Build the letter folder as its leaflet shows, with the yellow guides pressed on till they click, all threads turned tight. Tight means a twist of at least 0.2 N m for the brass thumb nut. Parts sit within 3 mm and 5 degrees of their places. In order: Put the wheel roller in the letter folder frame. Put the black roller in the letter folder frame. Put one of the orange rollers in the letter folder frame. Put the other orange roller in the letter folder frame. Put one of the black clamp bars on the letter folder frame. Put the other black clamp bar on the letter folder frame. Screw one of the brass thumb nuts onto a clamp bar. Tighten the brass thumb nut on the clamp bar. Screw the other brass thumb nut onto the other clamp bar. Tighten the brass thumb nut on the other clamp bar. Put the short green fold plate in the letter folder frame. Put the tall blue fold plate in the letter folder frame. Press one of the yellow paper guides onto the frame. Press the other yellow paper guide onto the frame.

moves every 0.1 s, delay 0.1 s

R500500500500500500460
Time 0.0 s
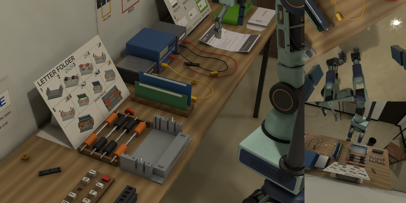C536 R575702640500600499569500573138e597617557

R495503498500499500460
R487507494500497500460
R475512488500493500460
R463518482500488500460
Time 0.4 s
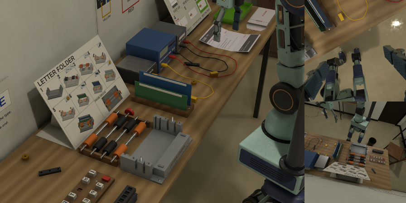C536 R569705637500600499565500576102e596617556

R456522479500485500460
R453523478500482500460
R453523477500480500460
R452523477500478501474
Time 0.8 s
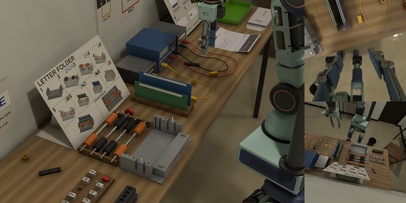C536 R549715628501600500542500591044e591618556

R452524477500476501500
R453524477500475501500
R453523477500475501500
R452523477500474501500
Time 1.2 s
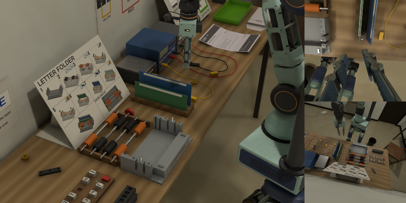C536 R528726618501600500506500600033e582621558

R452524478500473501500
R452524478500473501500
R453523477500474501500
R453523477500474501500
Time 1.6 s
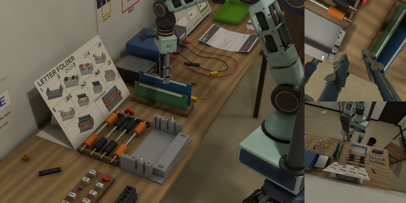C536 R508736608501600500466501594033e570626562

R452524477500474501500
R453524478500476501500
R453523477500477501500
R454523477500478501500
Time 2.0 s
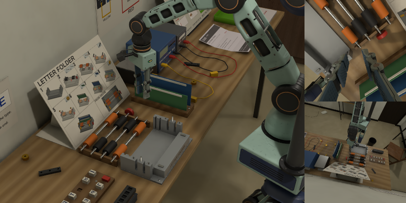C536 R487747598501600499433501574033e557636565

R453523478501479501500e468528498
R455522479501482501500e469529496
R459520480500485501500e472529497
R466517485500490501500
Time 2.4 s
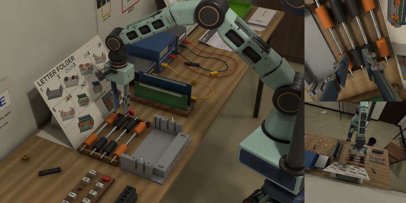C536 R467757588501600500415501553033e542650564

R474513489500493502500
R484508492500496501500
R492504496500498501500
R496501499
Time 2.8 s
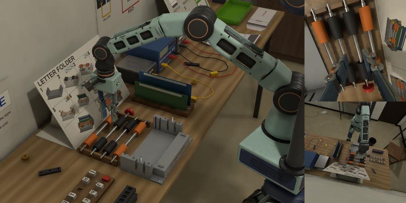C536 R459761584501600500411501546033e537657563

hold
hold
R501502500
R501510502
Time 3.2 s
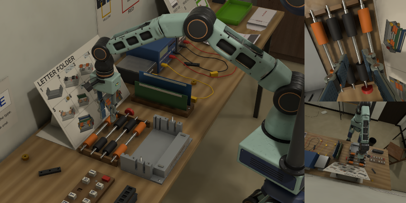C536 R459761584500600500411500546033e537657563

R501519504
R502527506
R502530506
R502531504
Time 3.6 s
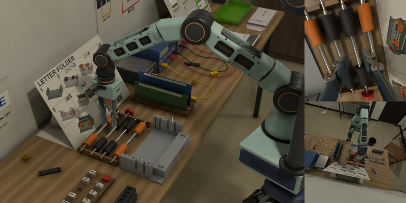C536 R460772586500600500411501546033e535662565

R500528503
R500521501
R500515500
hold
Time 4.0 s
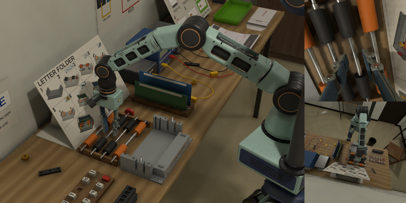C536 R460782587500600500411500546033e532667566

R500502500
hold
hold
R500500500500500500467
hold
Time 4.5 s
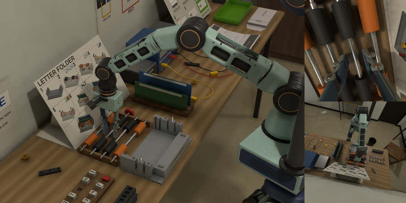C536 R460782587500600500411500546033e532667566

hold
hold
hold
hold
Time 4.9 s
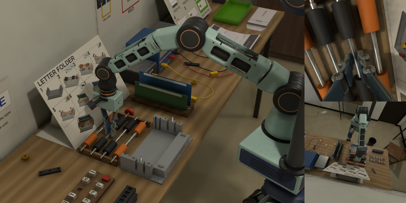C536 R460782587500600500411500546011e532667566

hold
hold
R500489500
R502477499
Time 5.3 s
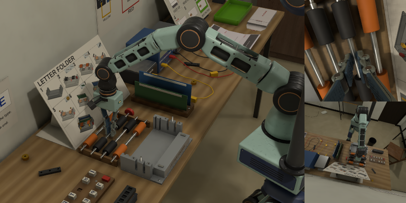C536 R460781587500600500411500546011e533666566

R513467493
R527466486
R539472479
R548482475
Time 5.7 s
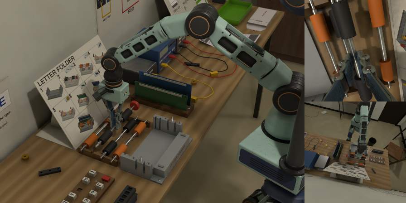C536 R470768582499600500411499546011e542650563

R552488473
R552489473
R552490472
R551491473e531473482
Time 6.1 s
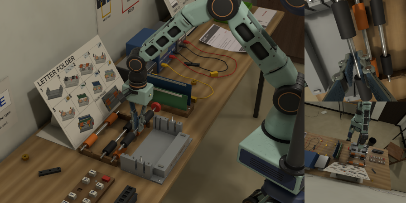C536 R493763570499600500411499546011e557633557

R544496477e525480485
R535503482499499499500e517488490
R521509489e505496496
R509510496
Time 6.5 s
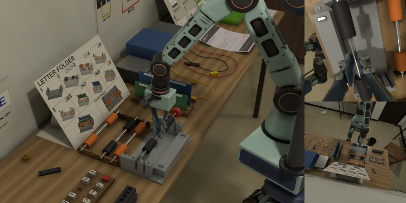C536 R508764562499600499411499546011e565627552

R502507499
R500502500
hold
hold
R499507500
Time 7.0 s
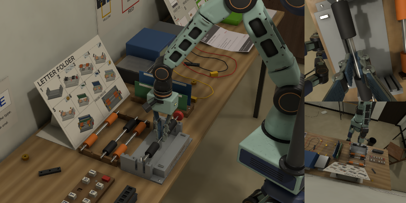C536 R509766561500600499411500546011e564628552

R499516500
R499524500
R500527500500500500500
R499524500
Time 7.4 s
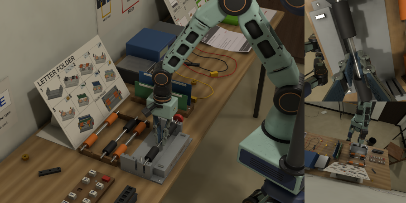C536 R509773561500600499411501546011e559631553

R500517500
R500508500
hold
hold
